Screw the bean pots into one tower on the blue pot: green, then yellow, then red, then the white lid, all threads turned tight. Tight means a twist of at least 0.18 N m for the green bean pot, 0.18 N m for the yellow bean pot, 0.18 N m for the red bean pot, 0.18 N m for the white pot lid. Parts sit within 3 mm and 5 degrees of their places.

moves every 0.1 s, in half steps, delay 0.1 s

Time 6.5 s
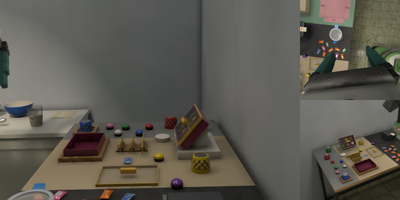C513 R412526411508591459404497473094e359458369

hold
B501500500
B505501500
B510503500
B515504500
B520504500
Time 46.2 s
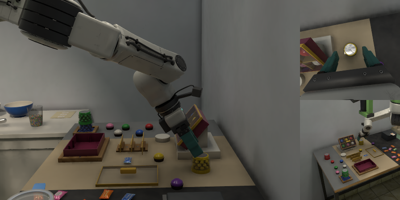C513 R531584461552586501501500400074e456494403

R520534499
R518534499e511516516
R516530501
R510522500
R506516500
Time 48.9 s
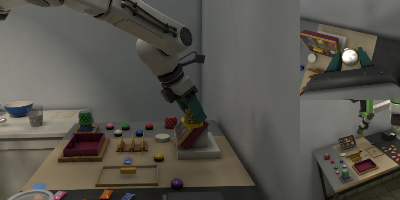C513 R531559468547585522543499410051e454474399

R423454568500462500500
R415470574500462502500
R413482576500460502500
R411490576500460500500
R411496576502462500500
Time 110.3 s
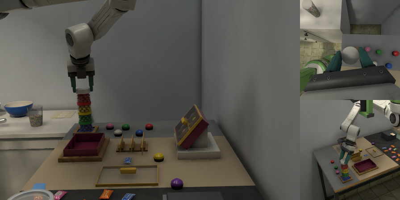C513 R435556556492587549598499517053e486469470

R502504500500540500500
R502504500500540500500
R502504500500540500500
R502504500498540500500
R502504500498540500500e499538530
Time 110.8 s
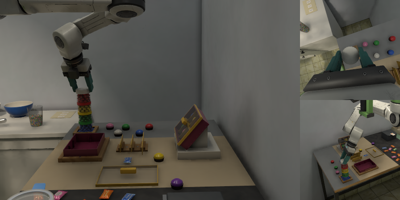C513 R435556556510587549598500481053e486480472

R502504498500540500500
R502504498500540500500
R502504498500540500500e492530540
R502504498498536500500
R502504498498524500500
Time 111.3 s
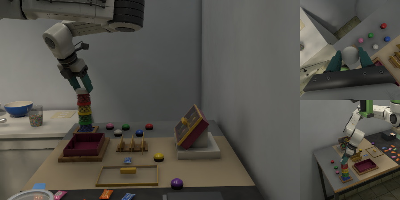C513 R436556556526587542585500448053e485489481

hold
hold
R500504500500500500513
hold
hold
hold
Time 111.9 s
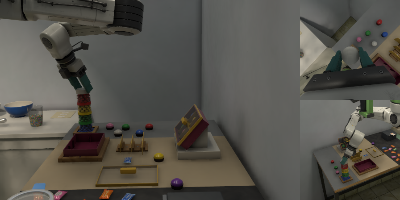C513 R436556556530587540579500439053e484491484

hold
hold
R500498498498498502500
R498500498490488506500
R496502498481476513500
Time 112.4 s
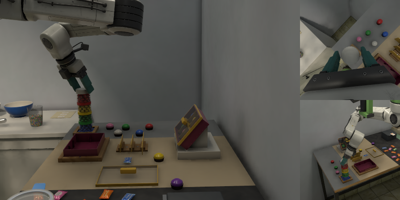C513 R436557556530587539580500440066e484491484

R494504498471460515500
R494504498465444516500
R494502496461426514500
R496502494460412508500
R500502494464402502500
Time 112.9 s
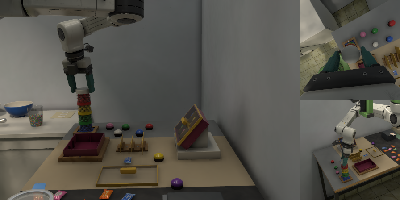C513 R435558555506598520598499479066e485482483

R500500496472394497500
R500500496484388495500
R500500498494388498500
R502500498498388500500
R500500500500388500500
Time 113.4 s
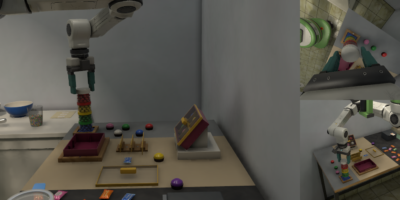C513 R435558554500600500572500569066e483475492

R498498500502388500500
R500498500500390500500
R500500500500390500500
R500500500500390500500
R500500500500388500500
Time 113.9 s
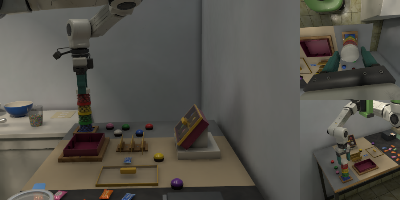C513 R435558554500600500478500598066e483472493

R500500500500388500500
R500500500500390500500
R500498500500390500500
R498498500498388500500
R500500500498392500500
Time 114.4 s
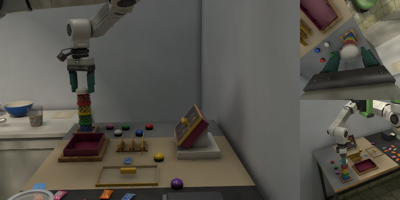C513 R435558554500600500405500531066e483470494

R500500500500410500500
R500500498500432500500
R500500498500462500500
hold
hold
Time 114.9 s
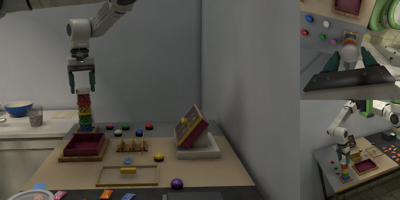C513 R435558554500600500408500461066e483469494

R500498500500500500500
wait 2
R500500500500500500460
R500500500500500500460
R498500500500500500460
hold
R500500500500500500460
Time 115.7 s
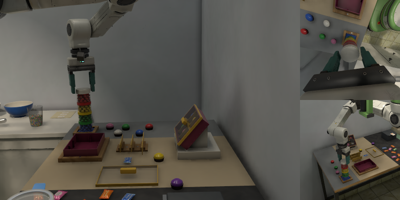C513 R435558554500600500408500460059e483469494

R500500500500500500490
R500500500500506500490
R500500500500534500490
R500500500500566500500
R498500500500590500500
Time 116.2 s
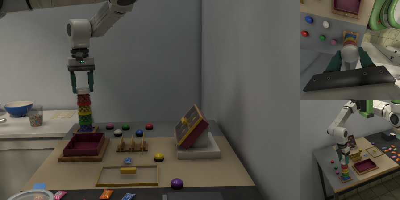C513 R435558554500600500405500470053e483470494

R498500500500604500500
R498500500500610500500e502514496
R500502500500610500500
R500502500500612500500
R498502500500612500500
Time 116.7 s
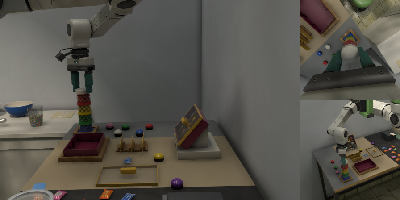C513 R435558554500600500419500559053e483472493

R498502500500612500500
R498502500500612500500
R498502500500612500500
R498502500500612500500
R498502500500612500500
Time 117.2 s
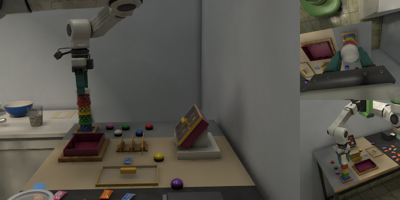C513 R435558554500600500509500600053e483474493

R500502502500610502500
R500502502500610502500
R500502500500612500500
R498502500500612500500
R500502500500612502500
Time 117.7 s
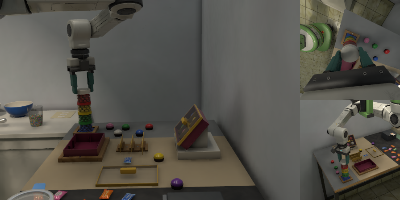C513 R435559554500600500590500543053e484477492

R500502500500612502500e500524494
R500502500500612500500
R500502500500612500500
R500502500500612502500
R500502500500612502500
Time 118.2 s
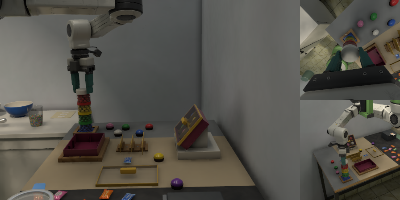C513 R435559554501600500583500444053e484481491

R498502500500612500500
R498502500500612500500
R500502500500612502500
R500502500500612502500
R500502500500608500500
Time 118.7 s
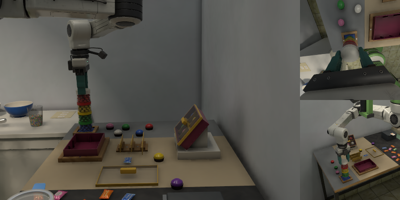C513 R435559554500600500494500400053e484485489

R500502500500594500500
R500500500500576500500
R500500500500544500500
hold
hold
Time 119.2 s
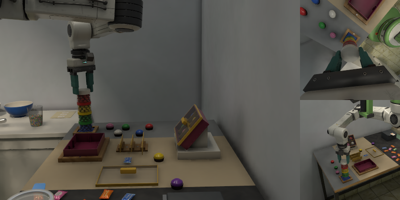C513 R435559554500600500427500431053e484489488

hold
hold
hold
R500502498
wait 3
R500502500500500500510
R500502500500500500509
hold
hold
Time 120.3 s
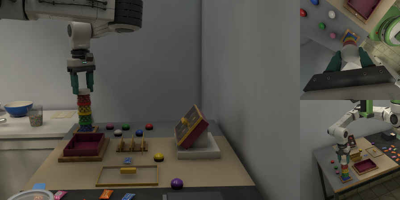C513 R435559554500600500427500432053e484489488

hold
hold
R498500500500484500500
R498500500500454500500
R500498500500426500500
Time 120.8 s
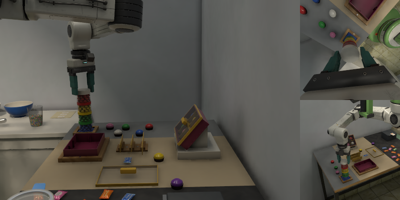C513 R435559554500600500434500425062e484489488

R500498498500404500500
R500500498500394500500
R500500500502392500500
R500498500502390500500
R500498500500390500500
